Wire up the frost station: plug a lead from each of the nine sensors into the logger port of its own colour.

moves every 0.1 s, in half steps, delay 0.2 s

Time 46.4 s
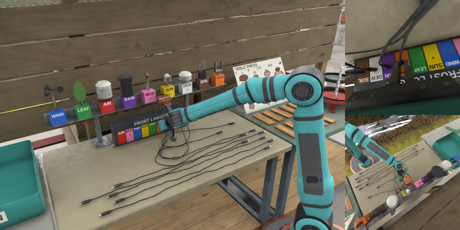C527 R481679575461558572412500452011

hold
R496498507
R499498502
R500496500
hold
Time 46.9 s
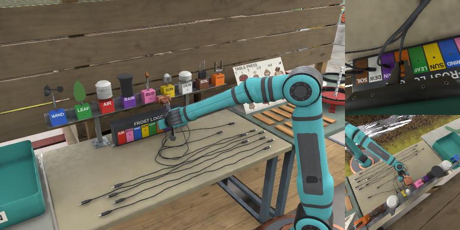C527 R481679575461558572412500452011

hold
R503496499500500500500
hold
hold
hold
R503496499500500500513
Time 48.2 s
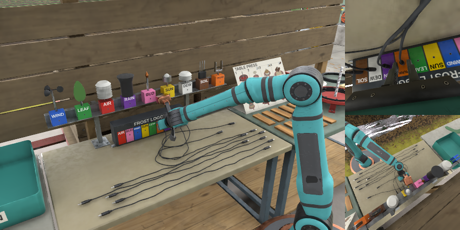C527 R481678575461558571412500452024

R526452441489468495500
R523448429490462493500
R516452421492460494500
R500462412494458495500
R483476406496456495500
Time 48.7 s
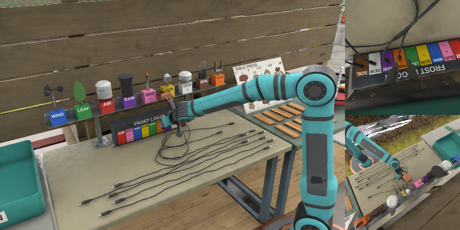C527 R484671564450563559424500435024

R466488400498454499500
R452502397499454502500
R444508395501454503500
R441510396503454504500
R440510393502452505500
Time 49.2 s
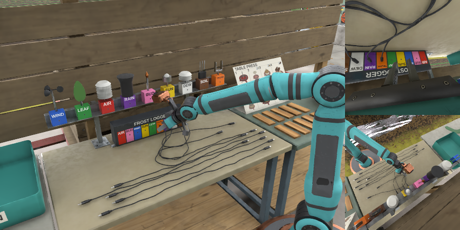C527 R479667544435565539448500414024

R440510393500452504500
R441510391500454504500
R439510390500454504500
R440512389499452506500
R440512389499452506500
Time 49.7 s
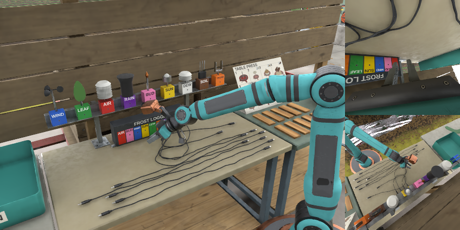C527 R466670522424563516480501402024

R442510389497452505500
R442510389498452504500
R444512390498452504500
R444512390497452505500
R447510392497454505500
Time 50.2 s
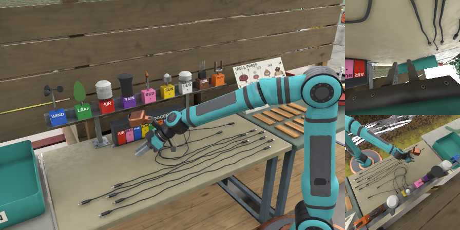C527 R452673496421560486518501402024

R452510397495456504500
R460508415496462503500
R471506434496472503500
R482504460499482502500
hold
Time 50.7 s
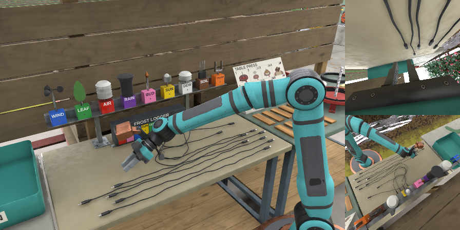C527 R442675477427558464544500410024

hold
hold
R497516496
R491536495
R486556493498502499500
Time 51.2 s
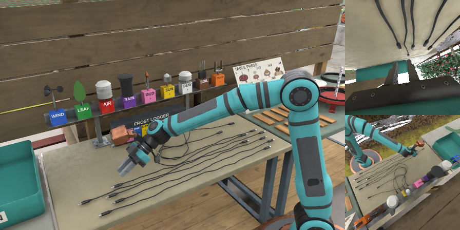C527 R440676473428557460549500413024

R486560493
R492550494500502500500
R497538496
R503522499
R503510499
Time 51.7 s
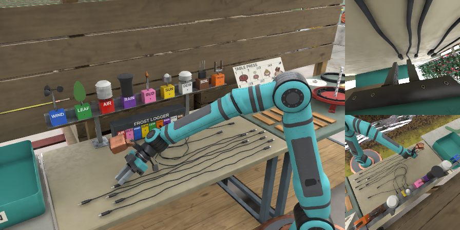C527 R437688472428557461548500412024

hold
hold
R503504499501500498477
hold
R502504501
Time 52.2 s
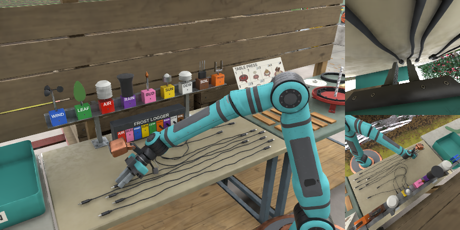C527 R438689472428557460548500412023

hold
hold
hold
R503480504502508501500
R506456510502518501500
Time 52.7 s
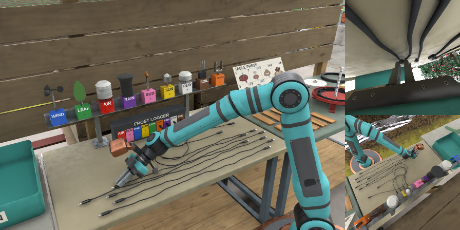C527 R438689472428557460548499412011

R513424518502532501500
R523404530500540500500
R534402544500546500500
R543410560502546501500
R557426578502548501500
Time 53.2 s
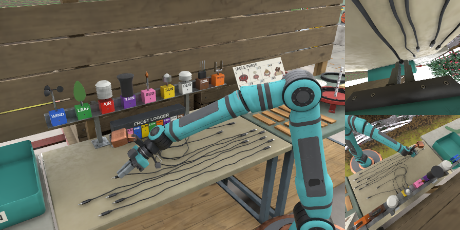C527 R440675477422557477528499404011

R565440592502548501500
R572452602500548500500
R574460605502548501500
R572468604502546501500
R569472598502542501500
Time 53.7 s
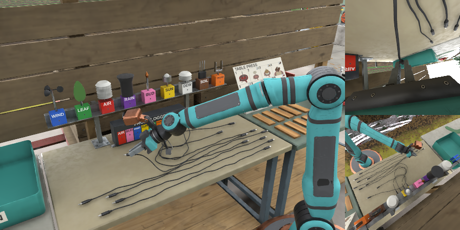C527 R454663496418557505493499400011

R563482593501540498500
R559488591501538498500
R557496594501540498500
R557504599501540498500
R557516603501544498500
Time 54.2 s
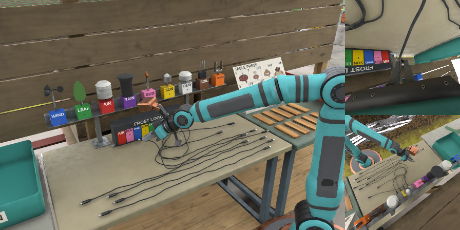C527 R468659518424557531461499408011

R555528611501546498500
R549538615503548499500
R540546615503548499500
R526548612503546499500
R512550609501546498500
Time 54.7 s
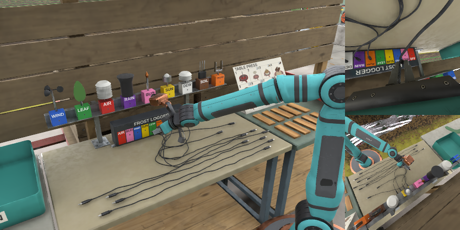C527 R477665539437557552436499423011

R494552605501544498500
R482552596501542498500
R479544581503534499500
R482532562503526499500
R489516535502516501500
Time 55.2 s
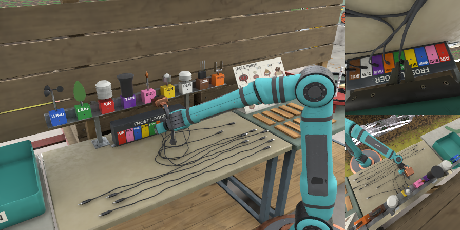C527 R475676561456558569416500446011

R496506516
hold
hold
R503496499
hold
R501494503
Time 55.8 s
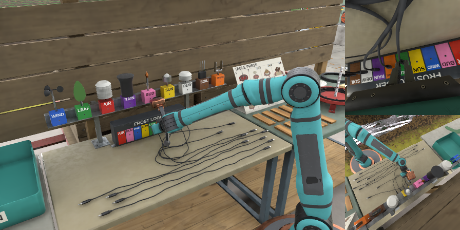C527 R474679565461557572412500452011

R499492506
R497492510
R496494512
R496496512
R495496511
R495496511
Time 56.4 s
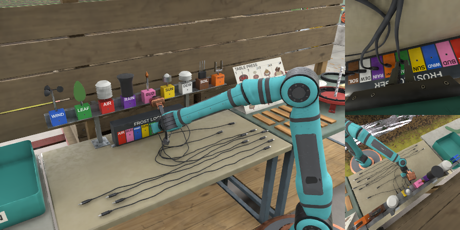C527 R472678567461557572412500452011

R494496512
R493496514
R493496514
R493496514
R492496516
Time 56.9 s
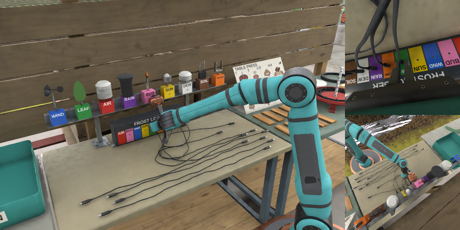C527 R471678570462558572412500453011

R492496516
R490496520
R502498501500500500500
R501498498502500501500
hold
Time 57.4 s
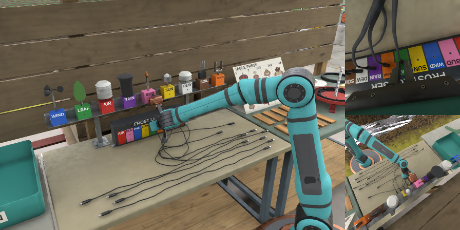C527 R471678570462559571412500453011

hold
R502496501
hold
R502496501501498503513
R500496500
hold
R500496500
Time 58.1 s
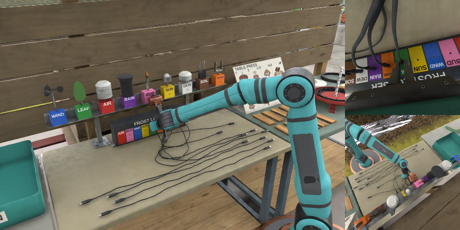C527 R471678570461558572412500452011

hold
hold
hold
R509486487498494499500
R515472470495486497500
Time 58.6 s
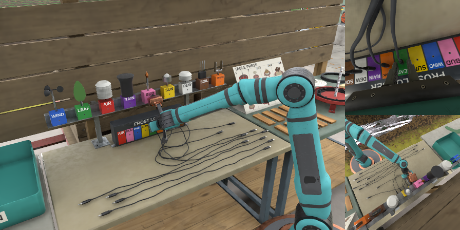C527 R471678570461558572412500452024

R525454443491476495500
R527444422488468492500
R516444403488460492500
R498452394490456493500
R471472386495454497500
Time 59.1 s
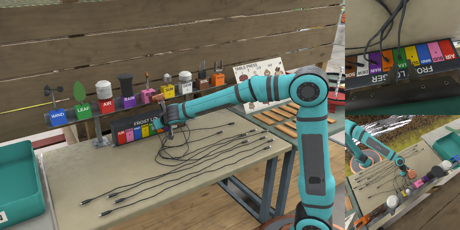C527 R475670558452564560422500438024

R450488382498454499500
R434502379499454502500
R425508379501454503500
R421510379500454504500
R419512378502454505500
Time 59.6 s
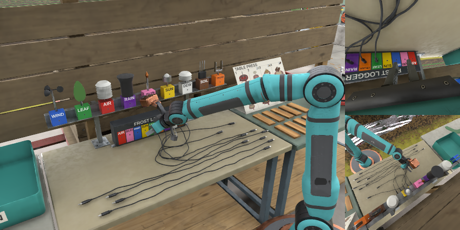C527 R464667533436565540447500415024

R419512378500454504500
R421512377500454504500
R421510377500454504500
R421512377500454504500
R421510377500454504500
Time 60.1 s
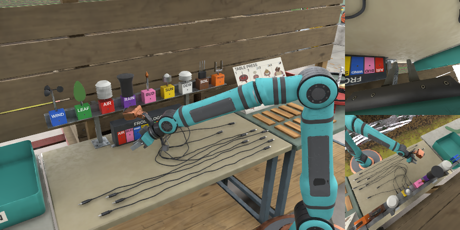C527 R447670507424563517478500402024

R422510375499454506500
R424512376497454505500
R425510374497454505500
R425512374498454504500
R425510374497454505500
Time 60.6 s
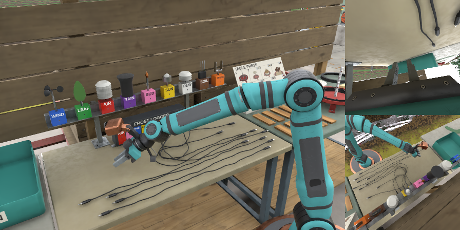C527 R431673481421561491511500401024

R429510379497454505500
R433510385497456505500
R444508404498464504500
R458506425496472503500
R476504454497482501500
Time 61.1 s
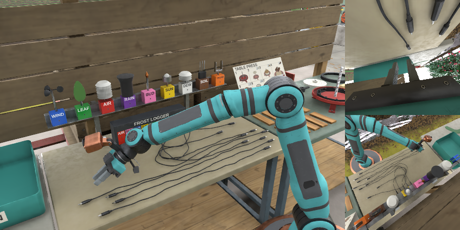C527 R416675456426558466542501409024

hold
R499498493
hold
hold
R496516498
R491534495500498500500
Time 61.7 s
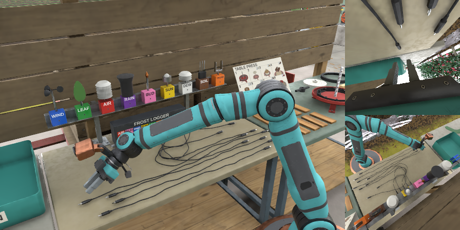C527 R413676451429557460549500413024

R488554494500496500500
R487560495500494500500
R493552496
R498538499
R503522499
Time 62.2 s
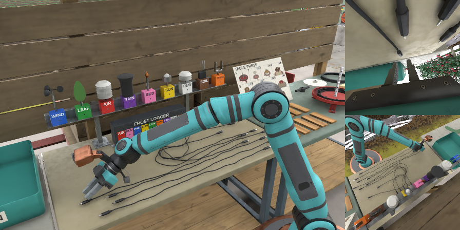C527 R410685450430558458551500414024

R503510499
hold
hold
hold
R503498499500500500477
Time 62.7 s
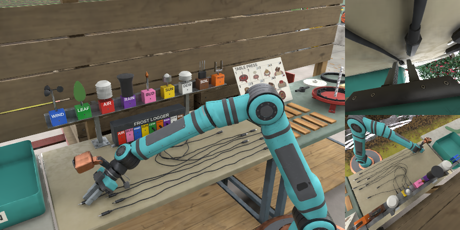C527 R410689450430557458551500414024

hold
hold
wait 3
R504476502500506500500
R505450507500514500500
R515414519500526500500
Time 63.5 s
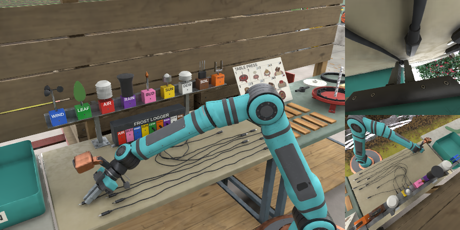C527 R410689450430557458551500414011

R528394532500536500500
R542390553502542501500
R556400571502546501500
R568418586502544501500
R577432595500544500500
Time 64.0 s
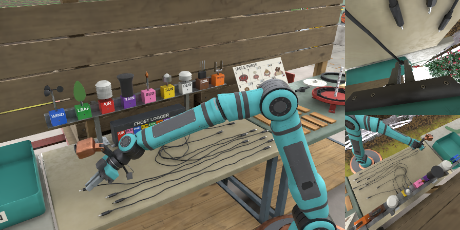C527 R415672456422558474531499405011

R583444601500542500500
R584448604502542501500
R585454606502542501500
R584456608502542501500
R585464611501542498500
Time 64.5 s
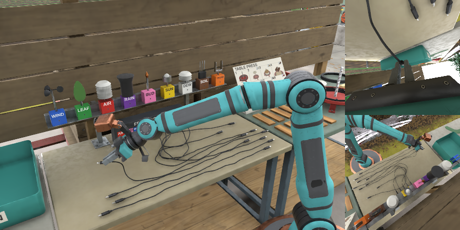C527 R431658477418557500500499400011

R586472613501544498500
R587482616501546498500
R585492620503546499500
R582508621501546498500
R577522622501546498500
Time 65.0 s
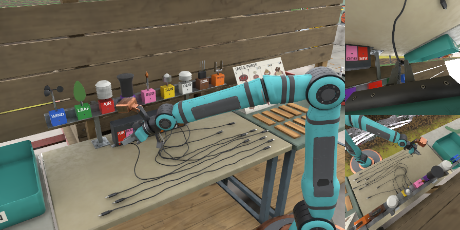C527 R448652501422557525469499405011

R571540620501544498500
R565552619503544499500
R558562615503544499500
R549566615501544498500
R532568613501542498500
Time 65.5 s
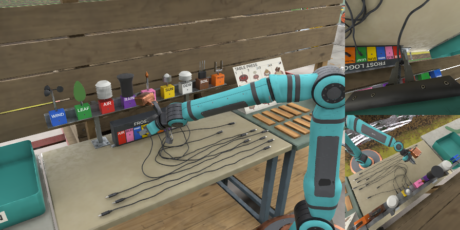C527 R463659527434557549440499420011

R515566611501540498500
R496562604501538498500
R485556596501536498500
R480544579501530498500
R481532560503524499500
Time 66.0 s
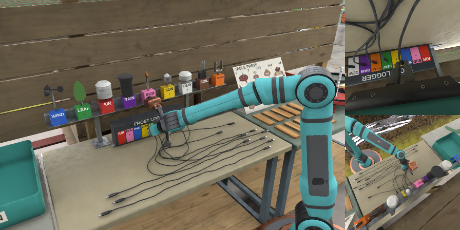C527 R467673550451558566419499441011

R490518533
hold
R501498503500502500500
hold
hold
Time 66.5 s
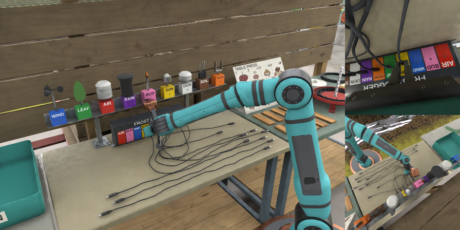C527 R464679560461557572412500452011

hold
R501498503
R498498508
R495498513
R494496517
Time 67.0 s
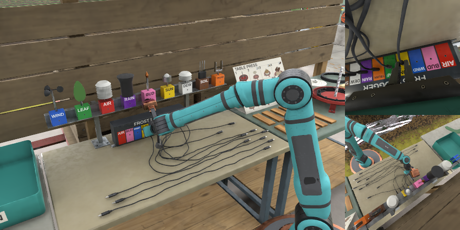C527 R463679561461557572412500452011

R492496521
R490498524
R486500527
R487500525
R489500521
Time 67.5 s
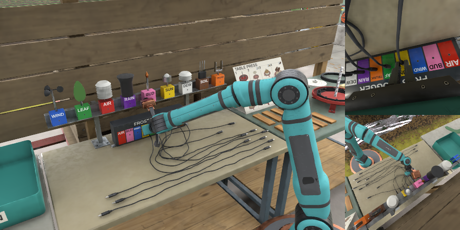C527 R462679564462558572412500453011

hold
R496500507
R499498502
R500498500
hold
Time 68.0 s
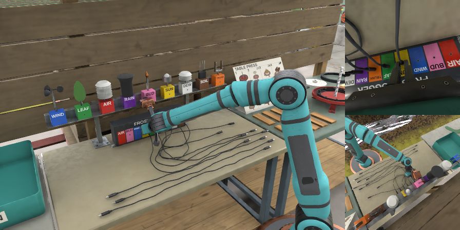C527 R461679565462558572412500453011

hold
R503496499500500500500
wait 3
R503496499500500500514
hold
hold
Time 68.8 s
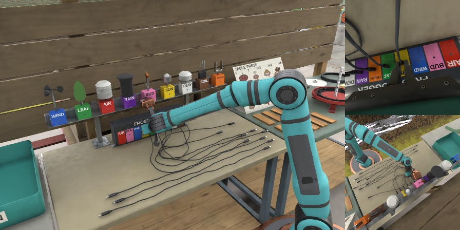C527 R461679565462558572412500453019

hold
R505492496499496502500
R506484483497488501500
R514470464495480497500
R523456447491470495500
R527448430490464493500
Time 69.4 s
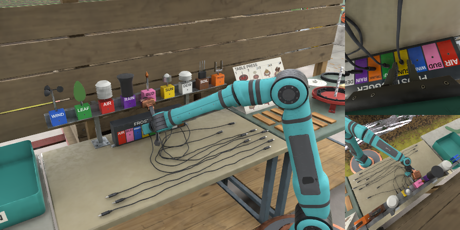C527 R462677563458559569415500448025

R524448418490458493500
R512456410492456494500
R498470402496454495500
R485486398496454498500
R474498392499454502500
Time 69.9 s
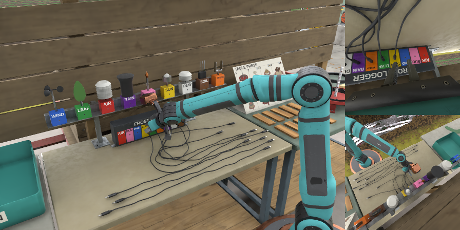C527 R465667545443565550434500425025

R464506390501454503500
R461508388500454504500
R460510390500454504500
R461510392500456504500
R463510396500456504500
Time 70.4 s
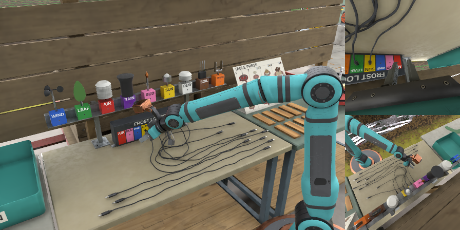C527 R458668522429564529462500407025

R464512394500456504500
R465512392500456504500
R463512387500456504500
R463510384498454504500
R463510384497452505500
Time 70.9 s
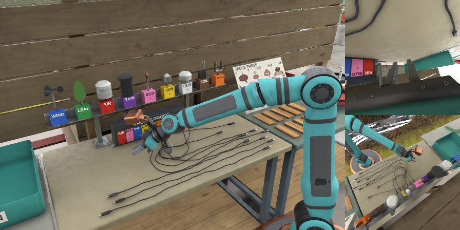C527 R450671500422562506494501400025

R463512384497452505500
R465512383497452505500
R465510383498452504500
R468510387496454503500
R470510400496458503500
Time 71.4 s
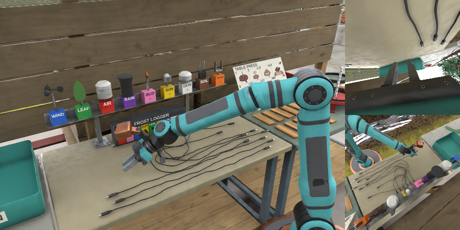C527 R442674475423559478528501404025

R478508419496468503500
R485504445496476503500
R495500470
R500500487
hold
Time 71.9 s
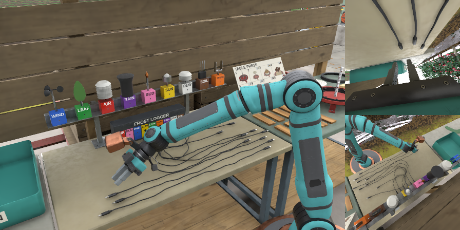C527 R438676459428557460548500413025

R501498498500500500500
hold
R501504498
R497522496
R491542495500502500500
R486556493
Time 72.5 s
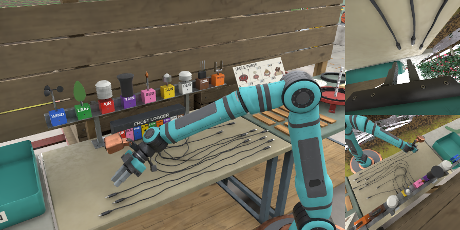C527 R437677459429557460549500413025

R488558494
R493546496
R498534499
R500516500
R503506499
